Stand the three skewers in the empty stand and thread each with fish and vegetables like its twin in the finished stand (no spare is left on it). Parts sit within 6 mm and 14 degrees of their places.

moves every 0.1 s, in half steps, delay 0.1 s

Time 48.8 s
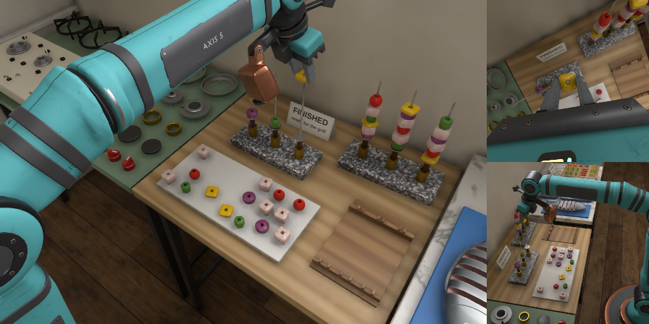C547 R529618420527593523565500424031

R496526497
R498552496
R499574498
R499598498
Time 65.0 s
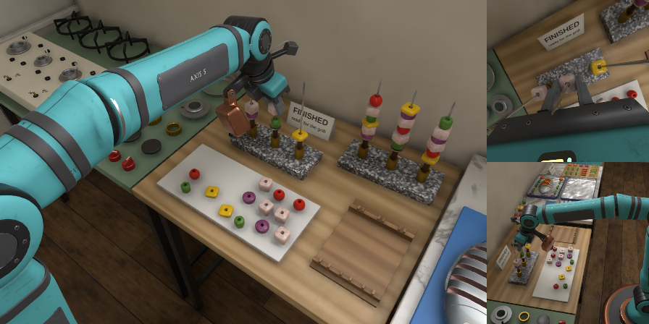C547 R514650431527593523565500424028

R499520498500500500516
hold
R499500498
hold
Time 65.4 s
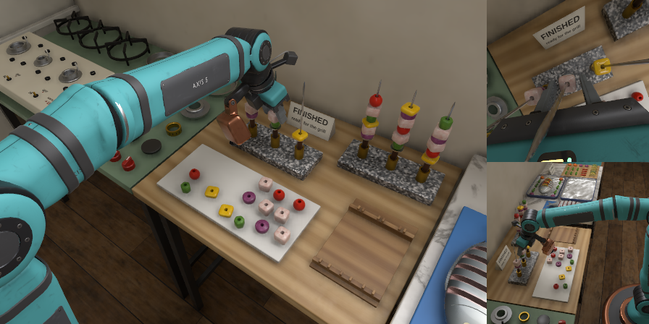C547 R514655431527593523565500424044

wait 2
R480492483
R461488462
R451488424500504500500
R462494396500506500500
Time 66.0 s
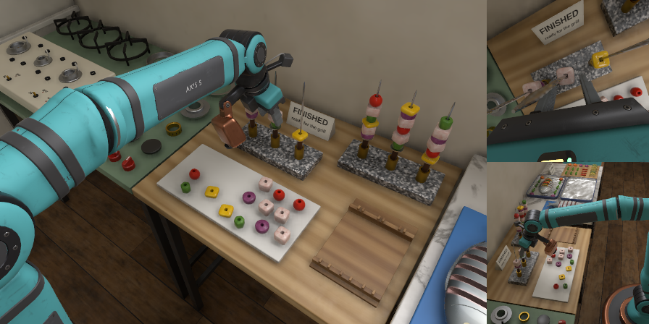C547 R510654427527593523565500424044

R499512377500510500500
R538528369500514500493
R564538369500516500500
R569540369500516500500
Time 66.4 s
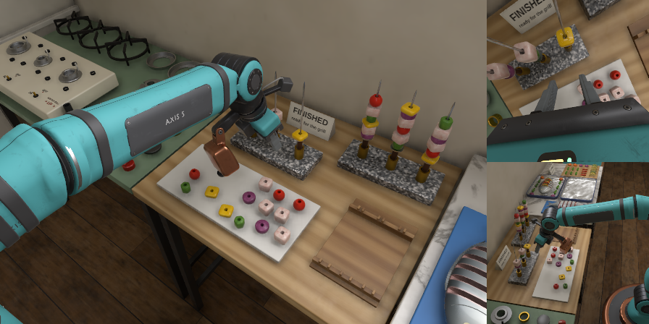C547 R511657406529593522560500420037

R567542375499516498500
R561546385497514499500
R544552418497510499500
R525552452498506501500
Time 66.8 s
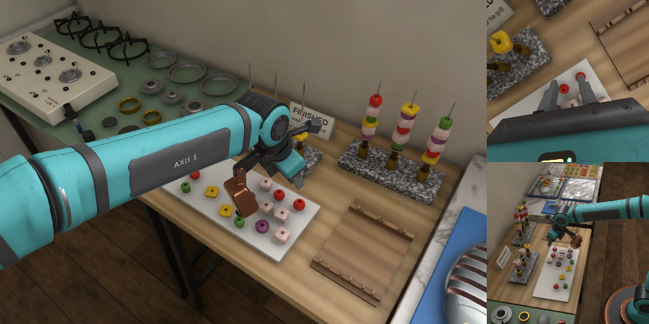C547 R523665384530593519553500415037

R509536482
R502516495
hold
hold
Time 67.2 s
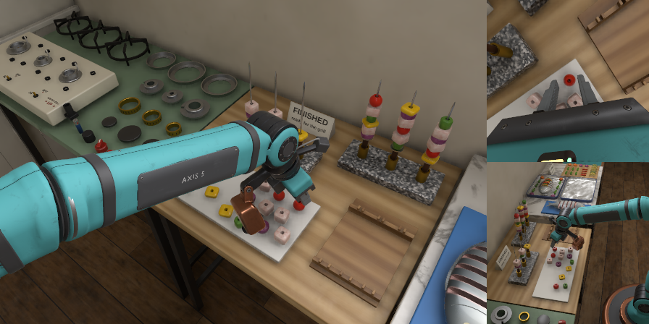C547 R525671380531593518551500414037

hold
R499518498
R499538498500500500497
R499552498500500500496
R500548500
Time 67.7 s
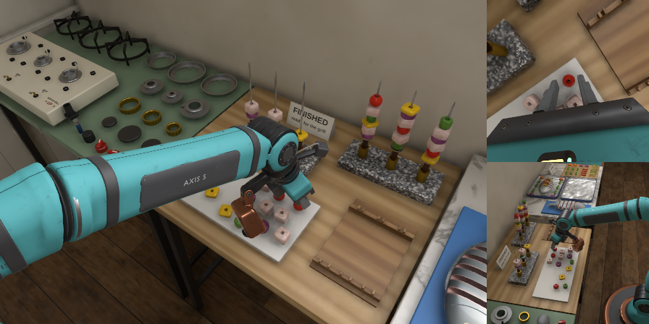C547 R525676380530594518551500414033

R499532498501500497497
hold
R497500499500500500497
hold
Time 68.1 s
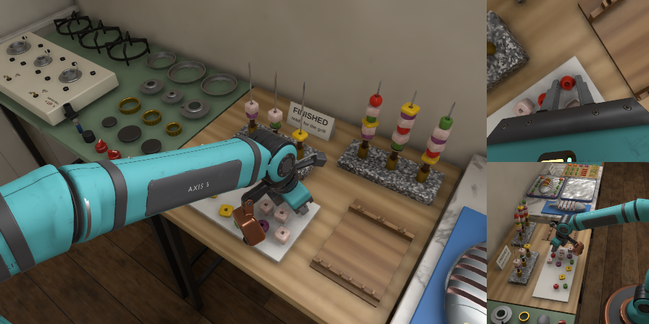C547 R525681380531593518551500414028

hold
R500498500
R499498498500500500497
R499494498500500500496
R498470501500500500509
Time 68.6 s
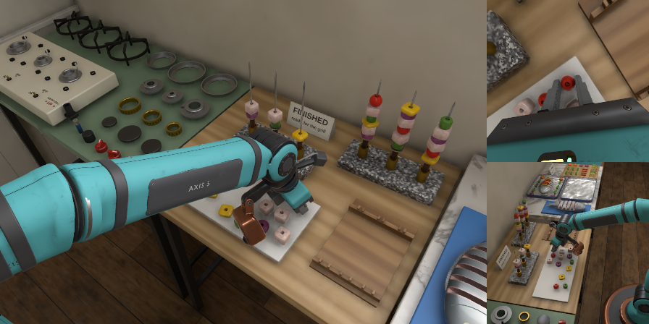C547 R525681380531593518551500414027

R498438505500500500509
R496398520500498500500
R496372538502494499500
R495356558502492499500
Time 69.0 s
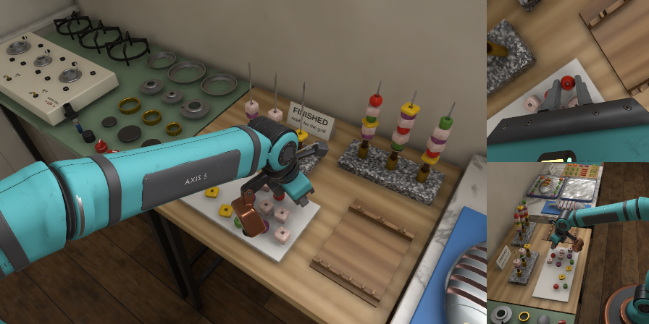C547 R525672382530594518551500414027

R495356572500490500500
R495356579500488500500
R493358580500488500500
R493356580502488499500
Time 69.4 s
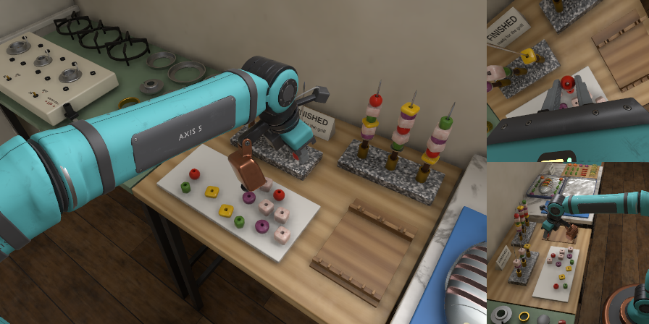C547 R525647393529594520556500417027

R495358580502488499500
R504372588502488499500
R513396589502488499500
R525448577
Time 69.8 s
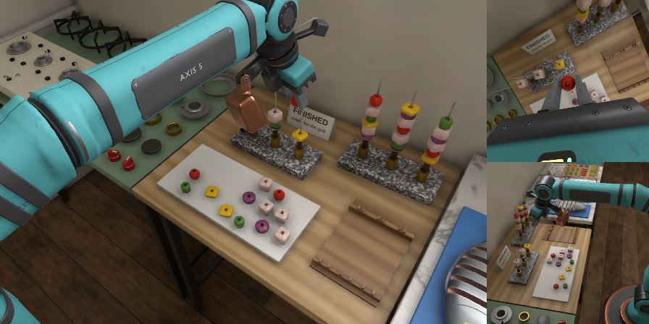C547 R524621408528593522562500421027

R530494556
R524516530502498499500
R511512513
hold
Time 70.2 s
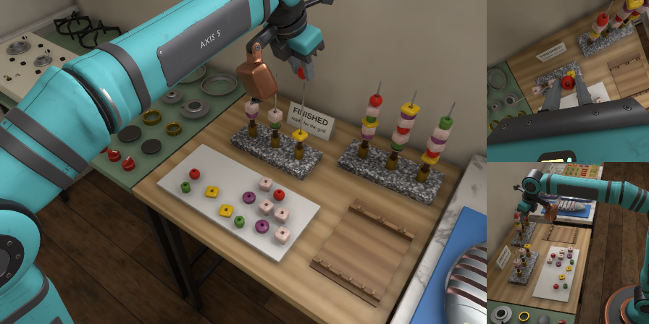C547 R529617420527593523565500424027

hold
hold
R500512500
R500526500
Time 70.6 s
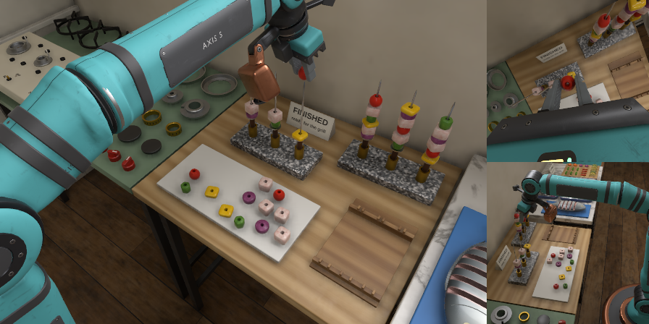C547 R529617420527593524565500424027

R500548500
R499564498
R499588498
R499610498
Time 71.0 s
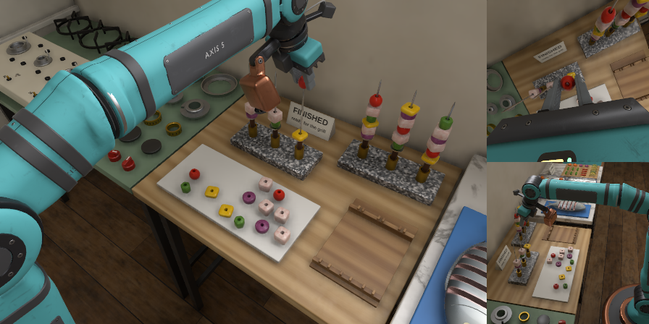C547 R529625420528593524565500424027

R497622499
R497622499
R496602497
R498580496498500501500
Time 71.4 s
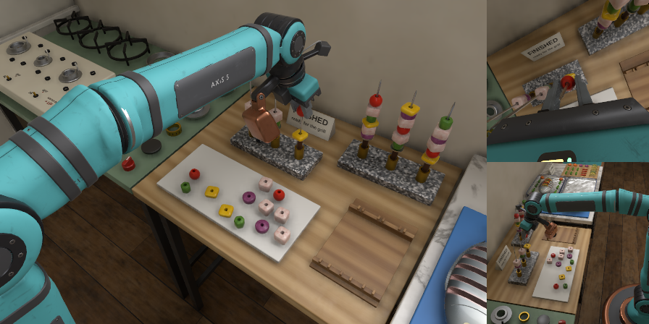C547 R529646420528593524565500424027

R498546496
R499524498498500501516
R497506499500500500500
hold
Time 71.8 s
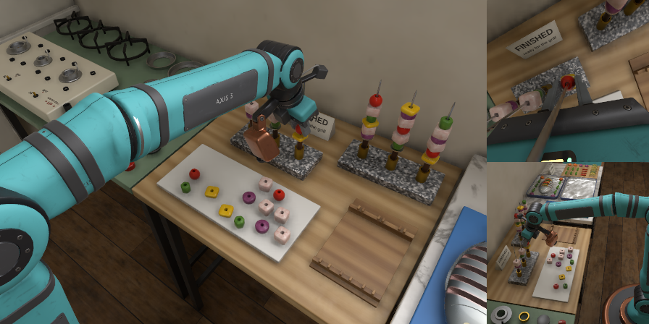C547 R529657420527593523565500424035

hold
hold
hold
R479492479
R452488462500502500500
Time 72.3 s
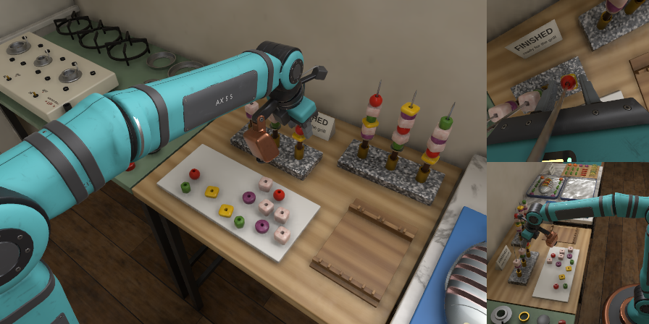C547 R529657420527593523565500424043

R413486438500516500500
R386492427500532500500
R369508429500554500500
R364520438500570500497
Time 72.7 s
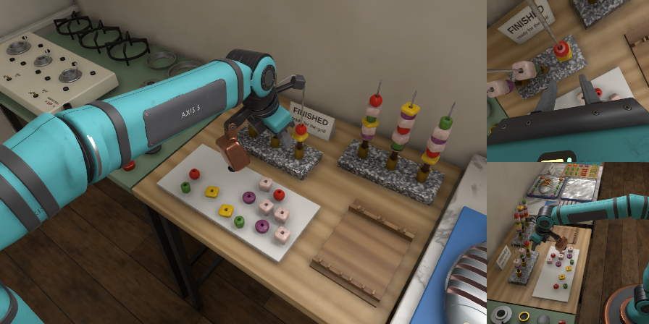C547 R513656409530593520555500416043

R361530446500582500500
R360534447498586501500
R364536447499584503500
R375538451501578502500
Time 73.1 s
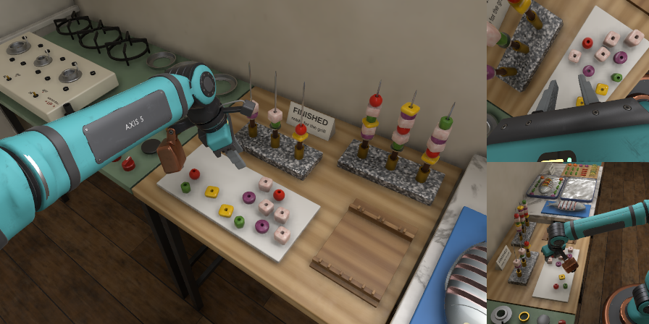C547 R489661399537593503508500400040

R406546464501558502500
R442552478498536501500
R475540490499516503500
R491520496
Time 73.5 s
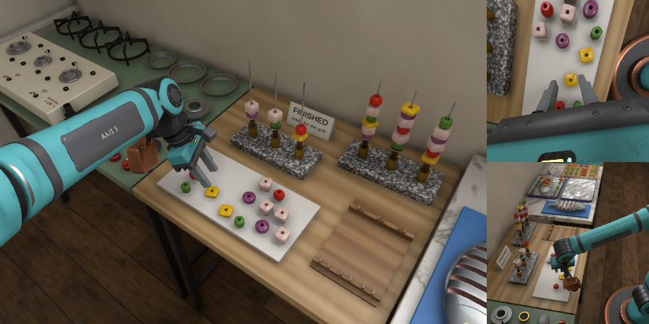C547 R473670393536593491475500403040

hold
hold
hold
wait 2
R502518499500498500500
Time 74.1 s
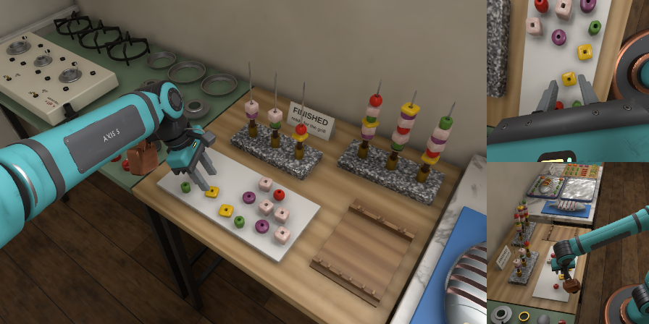C547 R473671393535593491473500404040

R502538499500496500497
R502552499
R499548498500496500497
R499532498
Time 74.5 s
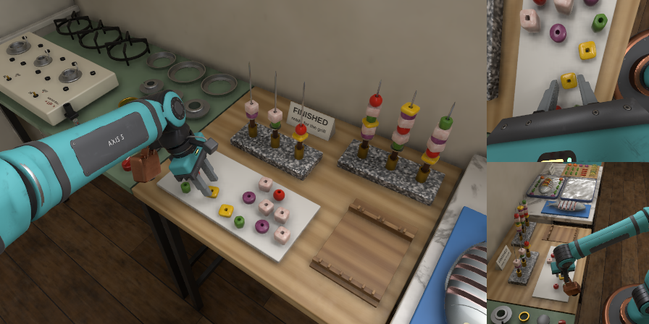C547 R473678393535593491475500403034

R499514498500500500497
hold
R499500498500500500497
hold
hold
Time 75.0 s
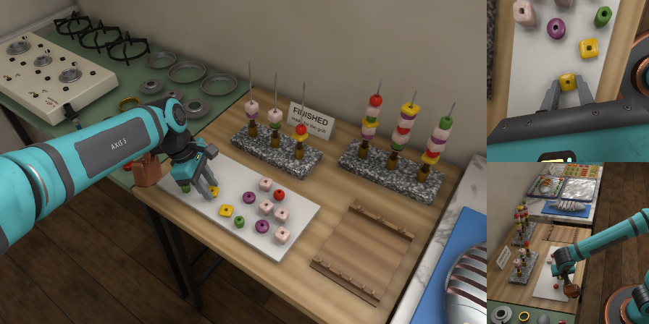C547 R473681393535593491476500403031

R499472498
R500442500
R502400508502494499500
R505374520500484500500
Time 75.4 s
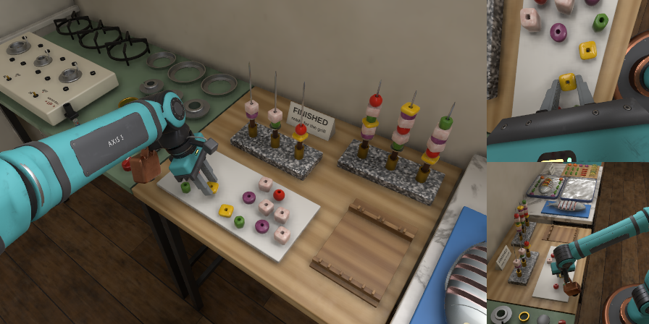C547 R473675393535593491476500403030

R514360542500470500500
R522362563500454500500
R529370580500442500500
R531374589500436500500
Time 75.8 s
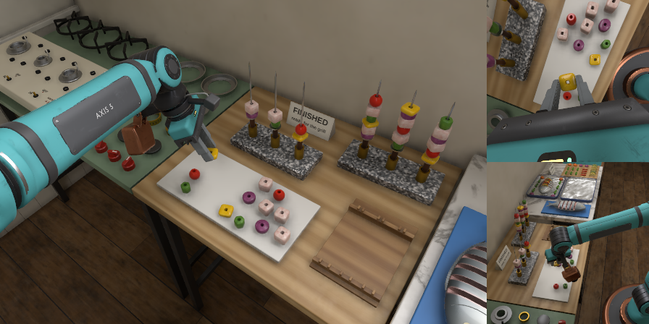C547 R476651402536593499497500400030

R531378594499432498500
R532378596501430497500
R536382598502432499500
R543390599502436499500
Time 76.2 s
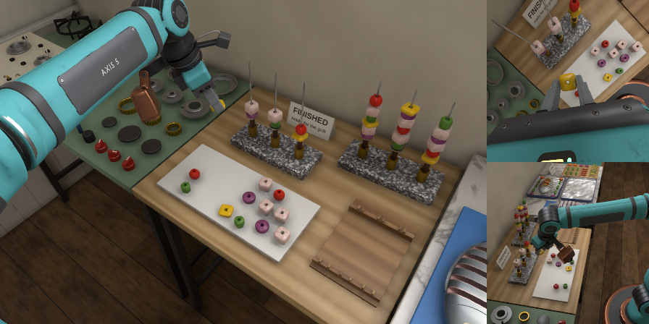C547 R481630418533593513538500407030

R563420603502448499500
R577454600501464497500
R578486584501480497500
R563504560
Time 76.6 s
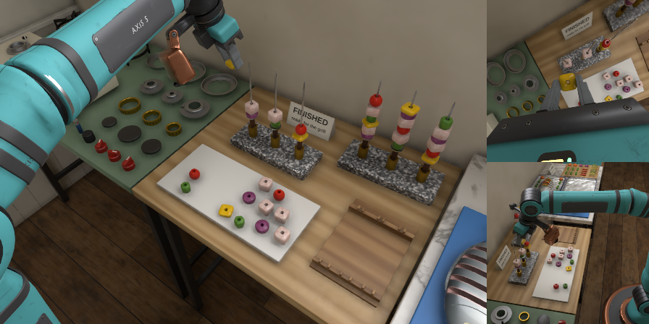C547 R492617437527594522563500423030

R538506530502498499500
hold
hold
hold
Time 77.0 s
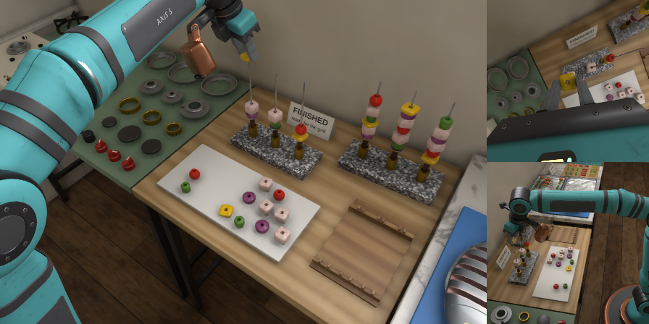C547 R499618443527593523565500424030

hold
R502510499
R502522499
R502536499
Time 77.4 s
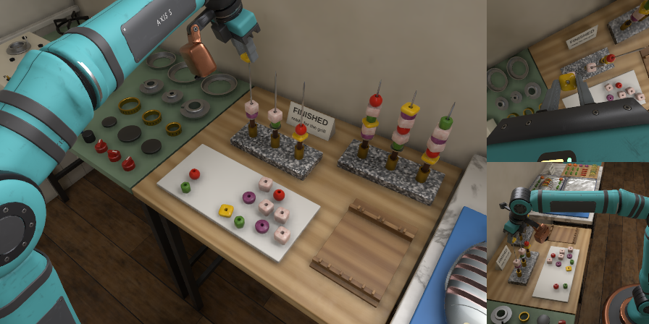C547 R499619443527593523565500424030

R499548498
R499570498
R499590498
R499604498
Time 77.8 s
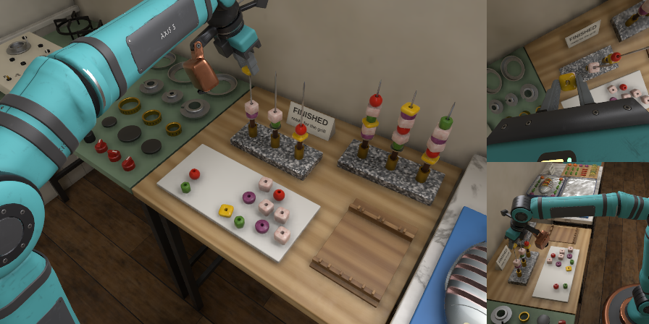C547 R499629443528593523565500424030

R499604498
R498588496
R500566496
R500538496
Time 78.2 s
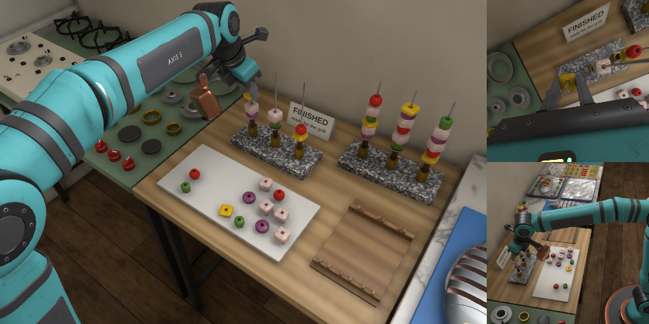C547 R499647443528593523565500424030

R499518498500500500516
hold
hold
hold
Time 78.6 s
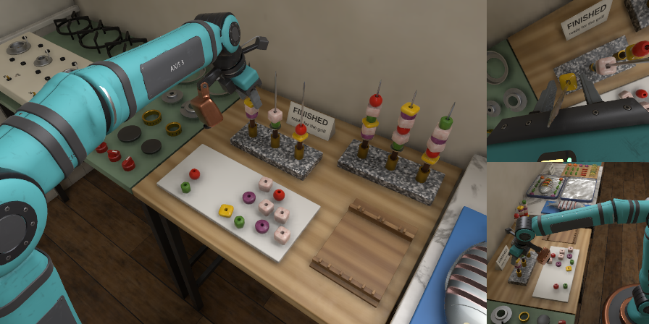C547 R499651443528593523565500424046

hold
hold
R501498497
hold
R503498496
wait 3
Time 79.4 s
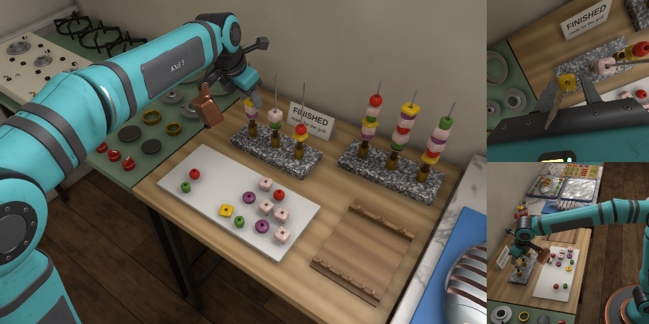C547 R499651443528593523565500424046

R483492484
R463488467
R433488442
R415496424
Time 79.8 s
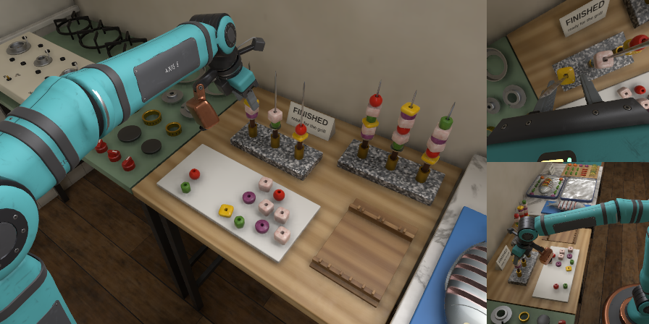C547 R496650439528593523565500424046

R403514414
R403534410498500501491
R405550409
R408556410
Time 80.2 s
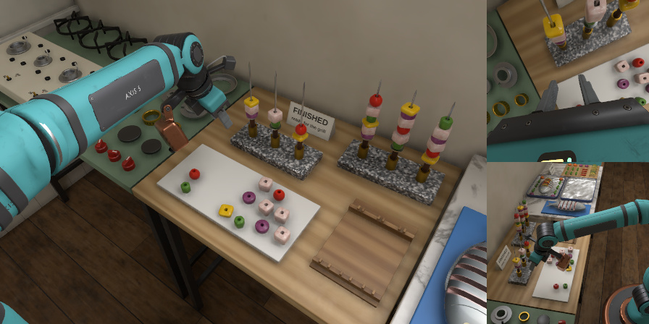C547 R479654424528593523565499424037

R412560414
R423562422
R446562446
R470554470
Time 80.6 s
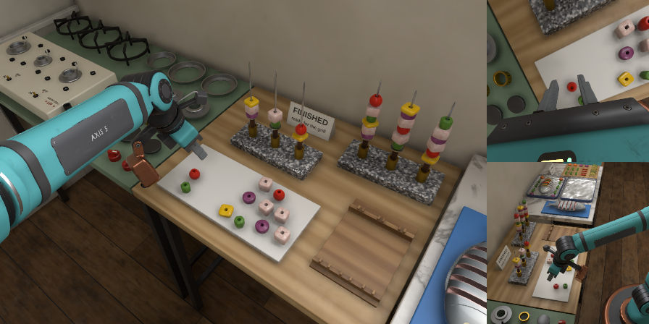C547 R464665409528593523565499424037

R488534490
R496514496
hold
hold
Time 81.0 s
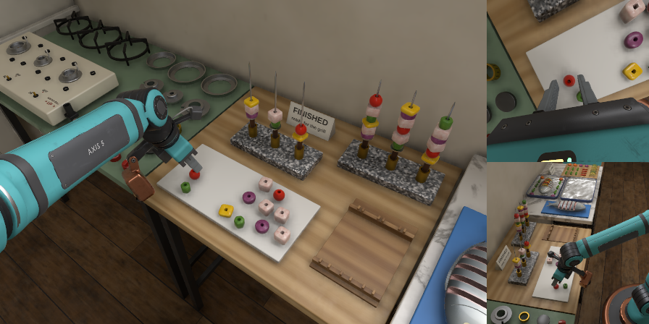C547 R461671407528593523565499424037

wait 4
R500498500
hold
hold
hold
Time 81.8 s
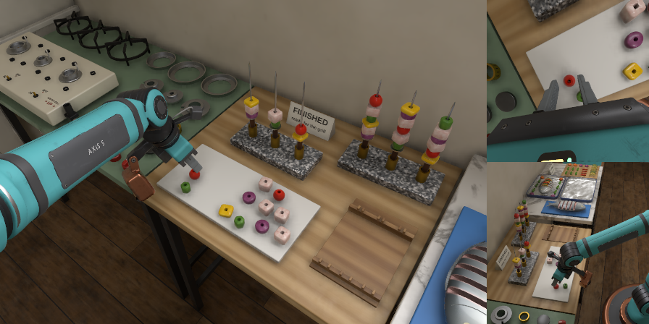C547 R461671407527593523565499424037

R498518496
R498538496502500499497
R499552498
R499548498500500500497
R499532498
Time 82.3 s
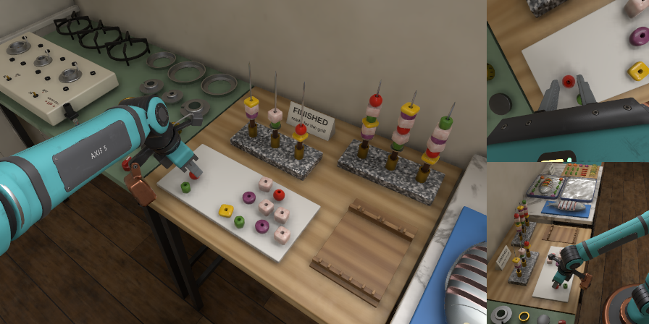C547 R461677407528593523565500424034

R499514498501500502497
hold
R499498498500500500497
R499498498
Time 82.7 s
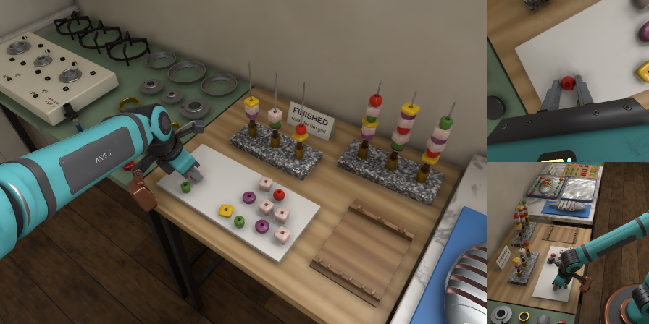C547 R461681407527593523565500424029

hold
hold
R499472498
R504442500
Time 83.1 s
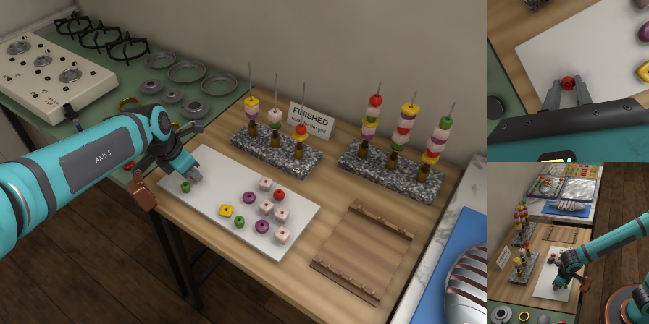C547 R461681407528593523565500424027

R521404505
R542382513
R565370519
R579370523
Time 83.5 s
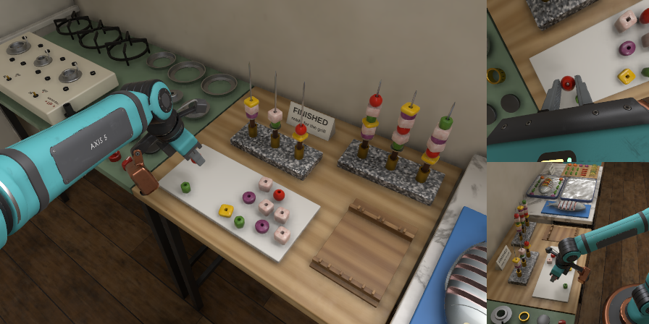C547 R466664409527593523565500424027

R587372526
R588372528
R589372527
R589372527
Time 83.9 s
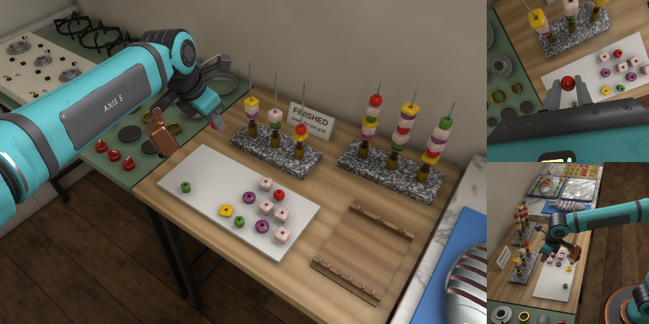C547 R481641414527594523565500424027

R593376530
R597384537
R604416551
R608452564
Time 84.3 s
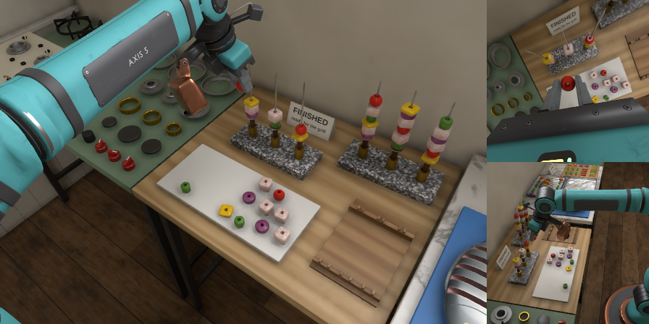C547 R498620420527594523565500424027

R595486564
R571502552
R537504529
R514502511
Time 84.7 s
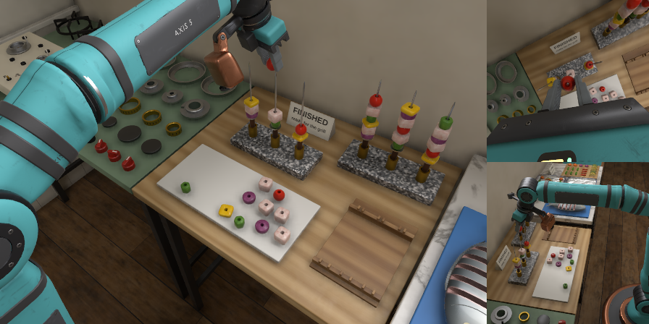C547 R513617430527594523565500424027

hold
hold
hold
hold
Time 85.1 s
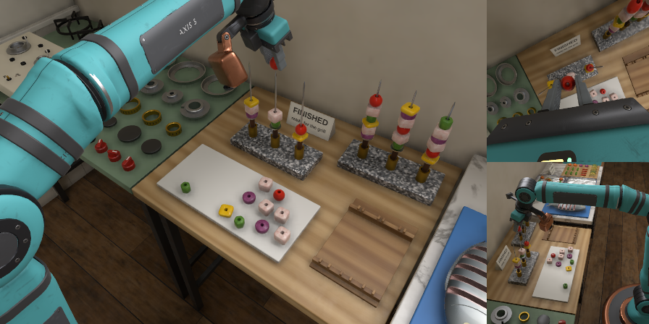C547 R514617431527593523565500424027

R497510499
R498526501
R500554500
R500576500
R499602498
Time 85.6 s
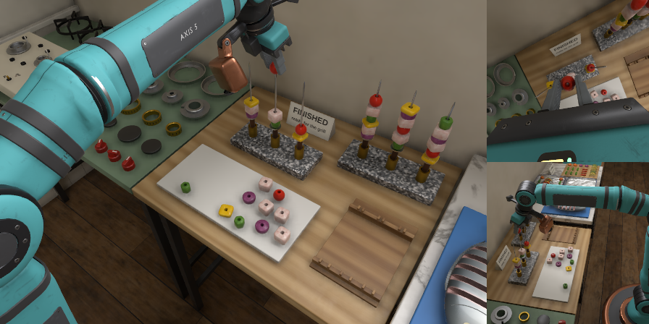C547 R514622432528593523565500424027

R499614498
R498608496
R498586496
R498552496
